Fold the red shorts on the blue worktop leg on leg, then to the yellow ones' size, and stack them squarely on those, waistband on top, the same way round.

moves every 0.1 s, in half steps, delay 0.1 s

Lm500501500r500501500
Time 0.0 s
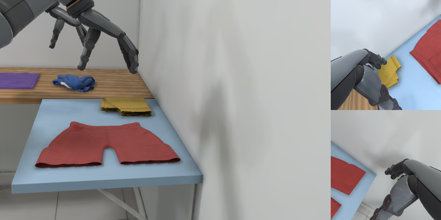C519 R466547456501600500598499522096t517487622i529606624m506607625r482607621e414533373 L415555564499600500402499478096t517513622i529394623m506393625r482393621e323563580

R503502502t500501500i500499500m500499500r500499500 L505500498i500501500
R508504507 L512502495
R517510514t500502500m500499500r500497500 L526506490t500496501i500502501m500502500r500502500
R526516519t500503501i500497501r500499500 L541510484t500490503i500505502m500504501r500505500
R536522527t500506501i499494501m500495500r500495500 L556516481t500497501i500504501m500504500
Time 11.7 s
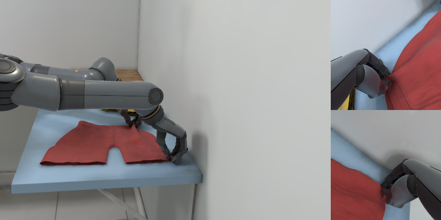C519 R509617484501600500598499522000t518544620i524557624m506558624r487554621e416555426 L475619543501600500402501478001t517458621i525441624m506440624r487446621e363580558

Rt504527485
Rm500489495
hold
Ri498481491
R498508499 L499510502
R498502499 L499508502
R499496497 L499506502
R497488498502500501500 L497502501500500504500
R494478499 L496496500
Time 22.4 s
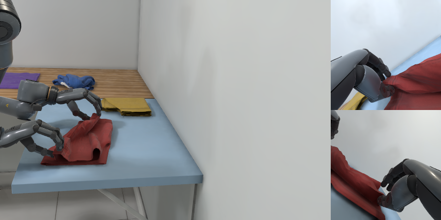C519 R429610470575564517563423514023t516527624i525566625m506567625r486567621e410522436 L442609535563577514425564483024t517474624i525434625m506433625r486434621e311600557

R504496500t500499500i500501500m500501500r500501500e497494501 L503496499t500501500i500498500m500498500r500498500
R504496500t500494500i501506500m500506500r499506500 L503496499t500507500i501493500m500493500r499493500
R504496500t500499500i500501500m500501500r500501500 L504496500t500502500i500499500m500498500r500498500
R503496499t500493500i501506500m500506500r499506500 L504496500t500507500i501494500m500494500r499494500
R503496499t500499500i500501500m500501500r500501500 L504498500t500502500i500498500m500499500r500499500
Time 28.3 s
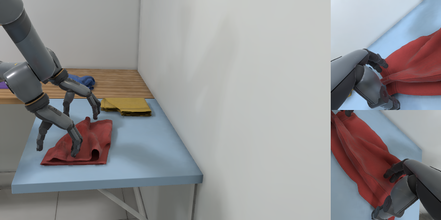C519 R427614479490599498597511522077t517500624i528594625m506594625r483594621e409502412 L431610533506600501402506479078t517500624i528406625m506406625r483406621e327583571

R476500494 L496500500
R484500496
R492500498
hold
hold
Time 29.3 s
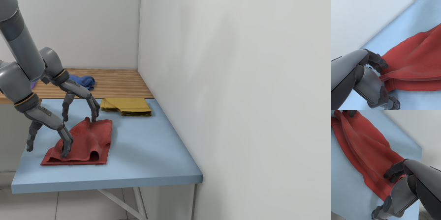C519 R421614478489599498597511522077t517500624i528594625m506594625r483594621e408500412 L430612534500600500402500478078t517500624i528406625m506406625r483406621e328583572

R488500498 L489508499498500508500
R486500497 L485506498500498504500
R486502497 L480504498
R486502497 L480502498499500502500
R486502497 L480502498
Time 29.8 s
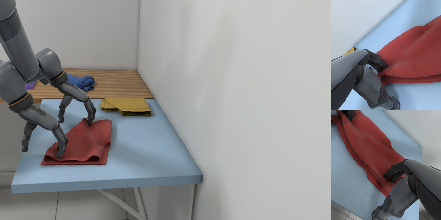C519 R418615477490599498597511522077t517500624i528594625m506594625r483594621e407499413 L426614533493600499403493478078t517500624i528406625m506406625r483406621e328583572

R486500497 L481502496
R486500497 L481500496
R488500498 L481500496
R490500497 L483500497
R492500498 L488500498
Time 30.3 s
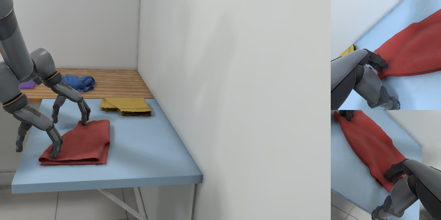C519 R414615476490599498597511522078t517500624i528594625m506594625r483594621e407499414 L421615532493600498403493478078t517500624i528406625m506406625r483406621e323582572

L492500498
R498500499
hold
hold
R500492500499500497500 L500494500500502500500
R499486497 L500488500500506500500r500501500e502486505
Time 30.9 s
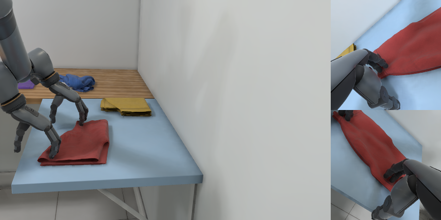C519 R413615476489599498597511522078t517500624i528594625m506594625r483594621e406499414 L420615532493600498403493478078t517500624i528406625m506406625r483406621e322582573

R499476497502500497500 L500478500501508498500t500495500i500502500m500501500r500505500
R501468498502500497500 L502472501501510498500t500498500m500502500r500501500
R503464495500500496500 L503472502501514498500t500496500i500502500r500504500
R506464490500500496500 L506474501502520497500t500490501i500506501m500504500r500504500
R508464482500500496500e481474469 L506480501500524496500t500498500i500501500m500501500r500502500
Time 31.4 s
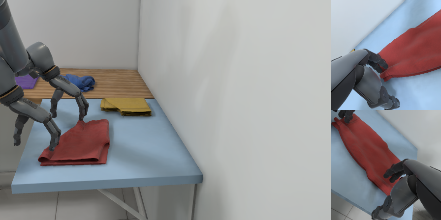C519 R413609475493600498597508522078t517500624i528594625m506594625r483594621e404494411 L420610532494600499401494485074t517498624i528408625m506407625r483409621e322578574

R512464475500500496500e479474461 L508484502499526497500t500502500i500501500m500502500r500499500
R517464466502500497500e480478450 L510486503499528497500
R521468459502500497500 L512488502500528496500t500502500i500501500m500502500r500499500
R523472451 L514490503500528496500t500496500m500501500
R526474446499500497500 L514490503499530497500t500500499m500502500r500501500
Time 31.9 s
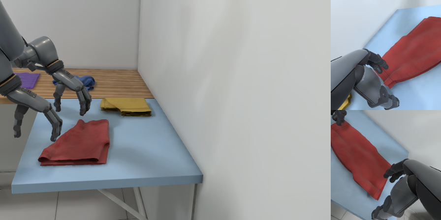C519 R417598468497600500598503522078t517500624i528594625m506594625r483594621e399488399 L423605533497600500401497511069t517496624i527410625m506410625r484410621e321574576

R529474443499500497500 L516490504499530497500t500496500i500502500m500502500
R531476440499500497500 L516492504499528497500t500489500i500507500m500505500r500502500
R532478438e476520407 L514494503501528498500t500499500i500499500m500501500
R531480440501500498500e480542397 L514496503499528497500i500500499r500502500
R531480440e477554393 L514496503498528499500i500499500m500499500r500501500
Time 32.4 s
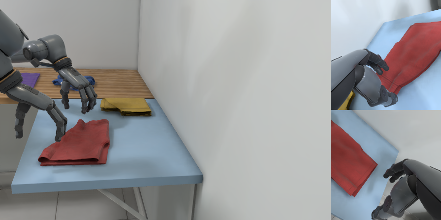C519 R425592452499600500598501522078t517500624i528594625m506594625r483594621e393489377 L427603534500600501407500538057t517488624i527415625m506414625r484412621e324572577

R531478440e472556402 L514498503498528499500t500502500m500501500r500501500
R532478442498500499500e465552414 L514498503499530497500i500501500m500501500r500501500
R531478444e461550430 L511500504499530497500t500499500i500501500m500501500r500502500
R531476449 L511500504500528500500t500495500i500501500m500501500
R533476450 L512500502500528500500t500498500i500501500m500502500
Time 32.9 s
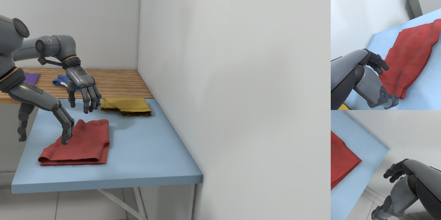C519 R434586436500600500598500522078t517500624i528594625m506594625r483594621e384504352 L431602535502600499421502562062t517493624i527414625m506414625r484414621e329572577

R532478451 L511502501498530499500t500495500i500503500
R533478450 L510504503498530499500t500501500i500502500r500501500
R533476450 L511504501498528499500t500501500i500501500
R534476451 L511504501498528499500t500501500m500501500r500502500
R536478452 L511506501500528500500
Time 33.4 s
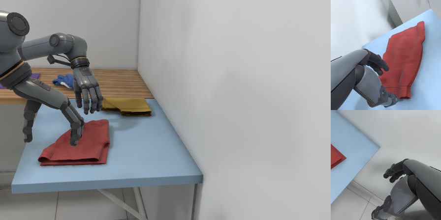C519 R443580422500600500598500522078t517500624i528594625m506594625r483594621e374512342 L434603536502600497441503581057t517490624i527416625m506416625r484415621e336573575

R536480452 L511508501500528500500
R534480451 L512508500498528499500t500496500i500502500m500501500
R534482452 L511508501498528499500t500499500i500501500r500501500
R531484458 L509508500500524500500t500496500i500502500m500502500
R527484465 L506508501500520500500t500501500i500501500m500501500
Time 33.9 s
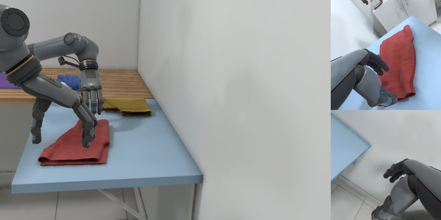C519 R452574409500600500598500522078t517500624i528594625m506594625r483594621e369517338 L437605536501600495465505593054t517488624i527418625m506417625r484417621e345574572

R523488471 L503506502500518500500
R519492478 L503504502500514500500
R513494484 L504504500500508500500
R508496490 L502504501500506500500
L500500500
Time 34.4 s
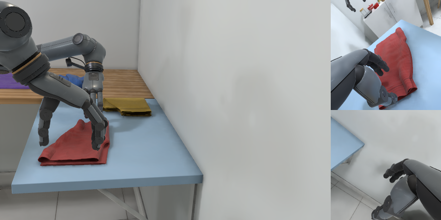C519 R458571402500600500598500522078t517500624i528594625m506594625r483594621e368518337 L438606536501600495479505598054t517488624i527418625m506418625r484417621e350574570

R501498498
hold
hold
L502508501
L503514499
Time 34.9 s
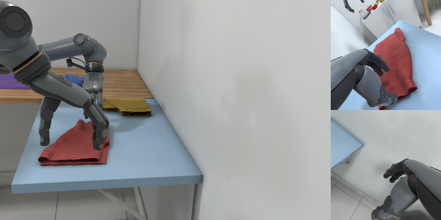C519 R458571401500600500598500522078t517500624i528594625m506594625r483594621e368518337 L438607536501600495480505598054t517489624i527418625m506418625r484417621e350574570

L504522497
L504526497
L504528497
L504526497
L503522499
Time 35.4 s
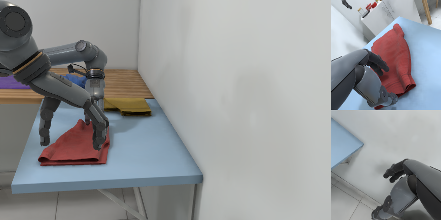C519 R458571401500600500598500522078t517500624i528594625m506594625r483594621e368518337 L439613535501600495480505598054t517489624i527418625m506418625r484417621e351576569

L502518501
L502510501
hold
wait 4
L500502500
L500506500
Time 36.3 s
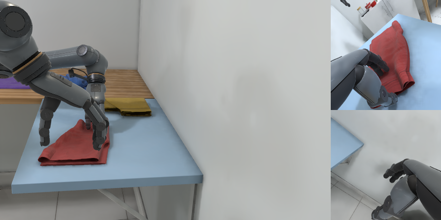C519 R458571401500600500598500522078t517500624i528594625m506594625r483594621e368518337 L440616536501600495480505598054t517489624i527418625m506418625r484417621e351577568

L498508499
L498506499
L500506500
L500506500
L500506500
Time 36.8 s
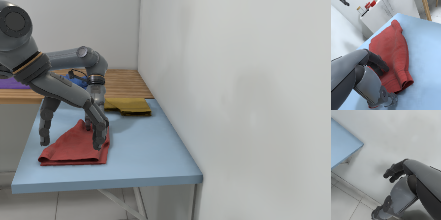C519 R458571401500600500598500522078t517500624i528594625m506594625r483594621e368518337 L440618536501600495480505598054t517489624i527418625m506418625r484417621e351578568

L500506500
L501508498
R500500500
Li500499500
Lt500499500
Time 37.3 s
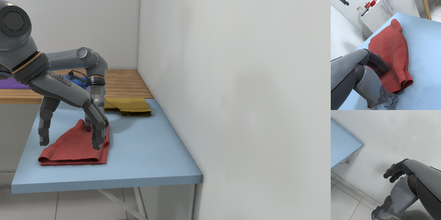C519 R458571401500600500598500522078t517500624i528594625m506594625r483594621e368518337 L440618535501600495480505598055t517489624i527419625m506418625r484417621e351578567

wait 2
L500506500t500496500i500502500m500501500r500504500
L501506498t501487499i500507499m500504499r501506500
L500506496t501475496i499513498m500507499
L500508496t503464491i498520496m500511498r500505500
R500500500 L499506497t502471491i499518496m500512498r501506500
L501506498t501488496i499512498m500509499r501508500
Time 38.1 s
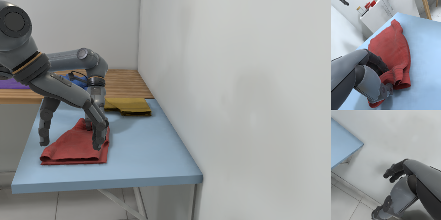C519 R458571401500600500598500522078t517500624i528594625m506594625r483594621e368518337 L440619534501600495480505598015t518461619i525433622m506427623r485425621e351578567

R501500503 Lt500500501i500504500m500504500
L500504500t499511504i500497501m500499501r500501500
L499504497t498519506i501492502m500496502r500497500
Lt498521505i501490502m500495502r500496500
R500500500 L500506496i501492502m500497502r500499500
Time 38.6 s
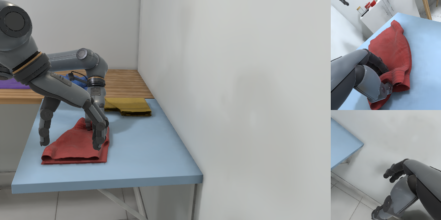C519 R458571401500600500598500522078t517500624i528594625m506594625r483594621e368518337 L440619533501600495480505598020t517469622i525434623m506431623r485429621e351579567

Lt500510502i500494502m500498502
L502508497t500499501i500498501m500499501r500505500
L502508497t501489499i500503500m500501500
L502508497500500500500t502477494i499510497m500504498r500504500
R501500498 L500508496t503468488i499517495m500508497r500503500
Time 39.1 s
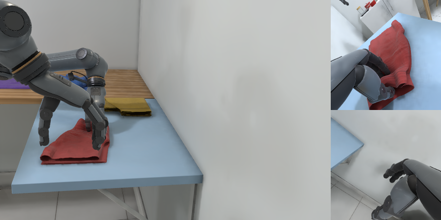C519 R458571401501600500598500522078t517500624i528594625m506594625r483594621e368518337 L441618532501600495480505598025t517471623i526430624m506430624r486432621e352579567

R501500498 L500506496t504470486i499518494m500509497
L500504496t502482492i499512497m500507499r500503500
L502506497t503483492i499513496m500507499
L502506497i499514496m500507499r500503500
L500506496t503481490i499515495m500508498r500503500
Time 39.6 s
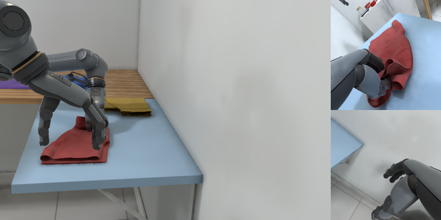C519 R458571401501600500598500522078t517500624i528594625m506594625r483594621e368518337 L441619531501600495480505598001t518454618i525438623m506436623r486436621e352579566

L500508496t503483492r500503500
L500508496t503479489i499516494m500508497r500503500
Lt503478489i499517494m500508497
Lt503478488
L500506500m500509497r500501500
Lt504477488i499518493r500501500
hold
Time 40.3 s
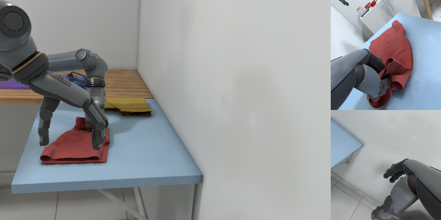C519 R458571401500600500598500522078t517500624i528594625m506594625r483594621e368518337 L441619530501600495480505598000t518454619i525438623m506438623r486440621e352579566

Li498519493m500509497r500501500
L500508500m500510496
Lt504476487r500501500
L500506500m500510496r500502500
L501502498
L502494497i498520492
R501500503 L500486496502500501500
L499474493t504475486m500511496
R500500500 L501466489503498502500
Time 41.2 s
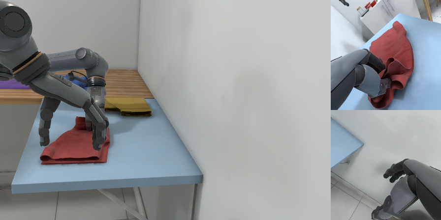C519 R458571401500600500598500522078t517500624i528594625m506594625r483594621e368518337 L441618530501600495480505598000t518454620i525438624m506438624r487443621e353579566

L503460483504500500500
L505456480506500501500i498521491r500501500
L505456475506500501500m500511495
L506458469506500501500
L505464466508500502500
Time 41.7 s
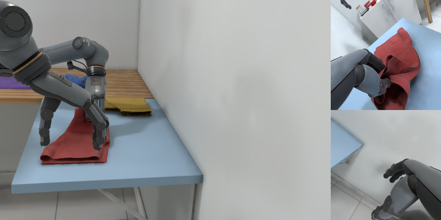C519 R458571401500600500598500522078t517500624i528594625m506594625r483594621e368518337 L442606525500600500480500598000t518454620i525438624m506439624r487443621e356575566

L507468463508500502500
L508472461510500503500
L508474457512500502500
L507474454513500501500
L509476450514500503500t504474486
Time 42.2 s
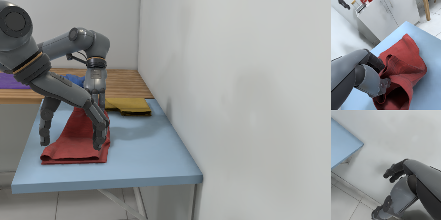C519 R458571401500600500598500522078t517500624i528594625m506594625r483594621e368518337 L444598515498600509480491597000t518454620i525438624m506439624r487444621e363571563

L509480450514502503500
R498500499 L510486449517502503500
L510490449517500503500
L510494449517500503500t504474485
L509500450517502503500
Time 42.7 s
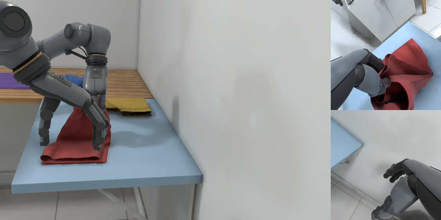C519 R458571401500600500598500522078t517500624i528594625m506594625r483594621e368518337 L447593502495597523481476595000t518454620i525438624m506439624r487444621e374567556

L508506452517502503500
R502500501 L508508452517500503500
L508512452519500504500
L508516452519500504500
L509518455517500503500
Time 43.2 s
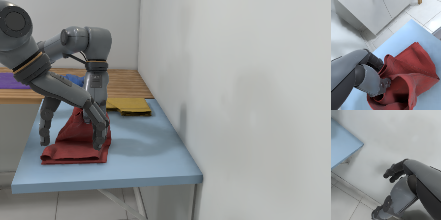C519 R458571401500600500598500522078t517500624i528594625m506594625r483594621e368518337 L449595490492592539482460590000t518454620i525438624m506439624r487444621e384563545

R498500499 L506518460515502502500
L505516471512502502500
L503512479511500501500
L502508485
L500506491503500499500
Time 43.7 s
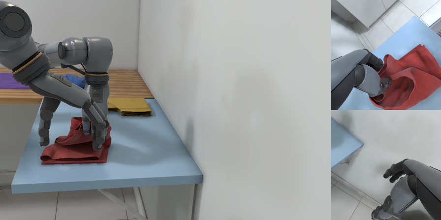C519 R458571401500600500598500522078t517500624i528594625m506594625r483594621e368518337 L451599481490585551484448584000t518454620i525438624m506439624r487444621e390561534

Lr500501500
hold
hold
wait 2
L501502494502500501500
L503504490503500502500
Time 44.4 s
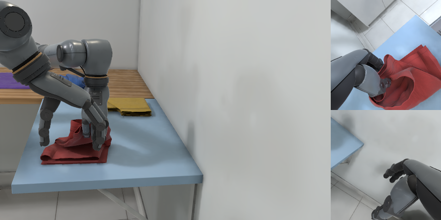C519 R458571401500600500598500522078t517500624i528594625m506594625r483594621e368518337 L451600480490585552484447583000t518454620i525438624m506439624r487445621e390561533

L503508486506502501500
L502510480508502502500
L501514478510500503500
L503516479509500500500
L505516480509500500500
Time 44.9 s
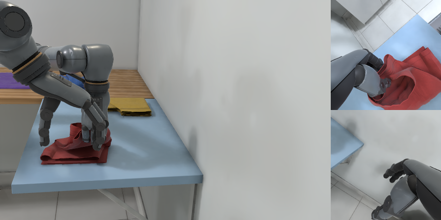C519 R458571401500600500598500522078t517500624i528594625m506594625r483594621e368518337 L452602476489581557485442580000t518454620i525438624m506439624r487445621e392560527

L504516481506500501500
L503518483506500501500
L503520486507500499500
L503520486507500499500
L502520488506500501500
